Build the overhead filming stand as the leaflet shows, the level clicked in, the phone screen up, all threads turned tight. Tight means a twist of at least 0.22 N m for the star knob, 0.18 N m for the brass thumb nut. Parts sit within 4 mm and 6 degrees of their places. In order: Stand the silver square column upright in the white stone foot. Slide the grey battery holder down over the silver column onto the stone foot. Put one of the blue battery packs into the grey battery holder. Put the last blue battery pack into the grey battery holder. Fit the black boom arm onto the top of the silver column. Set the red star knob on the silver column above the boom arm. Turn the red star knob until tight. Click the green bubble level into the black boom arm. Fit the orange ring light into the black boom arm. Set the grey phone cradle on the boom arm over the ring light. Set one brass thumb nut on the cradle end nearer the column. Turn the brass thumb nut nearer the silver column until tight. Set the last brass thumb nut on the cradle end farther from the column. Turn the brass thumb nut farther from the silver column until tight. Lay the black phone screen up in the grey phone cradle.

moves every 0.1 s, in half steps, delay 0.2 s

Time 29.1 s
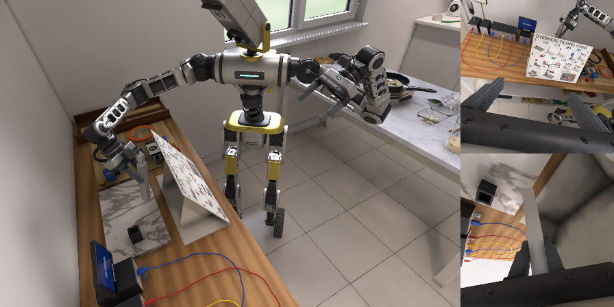C540 R415657407552584482531500595024e396613488 L557602424423559477466492594110e632629461

R497500489494538492500
R495502487494538492500
R495502487494536492500
R495502487494536492500
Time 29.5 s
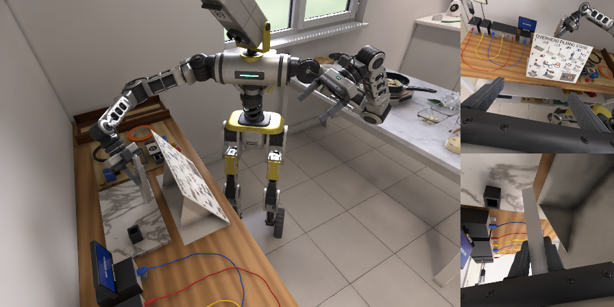C540 R415657404550579465557500582024e393614495 L557602424423559477466492594110e632629461

R495504487493538493500
R493506487491538495500
R493508490491536495500
R494508492494528494500
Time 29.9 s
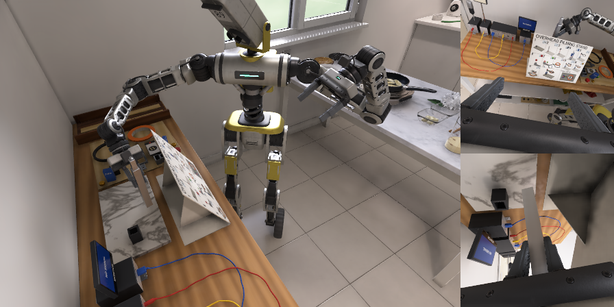C540 R414658401542574448577500563024e391614501 L557602424423559477466492594110e632629461

R497508494496518496500
R498504496
hold
R500498500500502500500
